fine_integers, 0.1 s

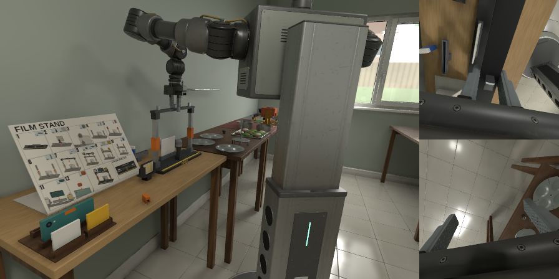R 544 -250 369, 0 0 -100, 0 100 0, 110. L 468 411 283, 0 0 -100, -55 -84 0, 28. Camera -754 397 417, 96 -14 -23, -13 -99 4
54390,-24972,36911,5,-31406,2,11000,46824,41134,28323,30067,-8964,-38,2839

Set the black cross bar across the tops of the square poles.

54360,-24998,36918,-1,-31408,-1,11000,46751,41110,27803,30064,-8967,-43,13
